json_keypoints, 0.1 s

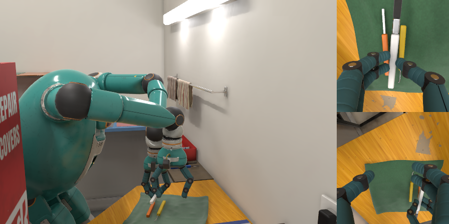R 442 -359 849, -1 0 -100, -99 16 1, 61, tips 0 -39 145, 12 39 147, -12 38 147. L 382 -184 766, -1 1 -100, 98 -22 -1, 7, tips 0 13 145, 12 -12 147, -12 -12 146. Base. Camera 450 -1302 1276, -2 98 -18, 100 2 0
{"right": {"points": [442.9, -359.2, 969.1, 482.0, -365.7, 848.8, 402.3, -352.4, 849.3], "thumb": [0.0, -39.5, 145.2], "index": [11.5, 38.6, 146.7], "middle": [-11.5, 38.3, 146.6]}, "left": {"points": [383.2, -185.8, 886.3, 395.6, -187.1, 766.2, 369.0, -181.2, 766.5], "thumb": [0.0, 12.6, 144.9], "index": [11.5, -11.5, 146.6], "middle": [-11.5, -12.1, 146.2]}, "base": [0.0, 0.0, 0.000]}

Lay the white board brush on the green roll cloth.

{"right": {"points": [442.9, -359.1, 969.0, 482.2, -365.6, 848.7, 402.0, -352.3, 849.2], "thumb": [0.0, -39.6, 145.6], "index": [11.5, 38.8, 146.9], "middle": [-11.5, 37.8, 147.2]}, "left": {"points": [381.3, -190.6, 875.8, 390.3, -191.6, 755.7, 370.5, -188.5, 755.8], "thumb": [0.0, 2.7, 140.6], "index": [11.5, -4.0, 143.6], "middle": [-11.5, -4.1, 143.4]}, "base": [-0.1, 0.1, 0.000]}
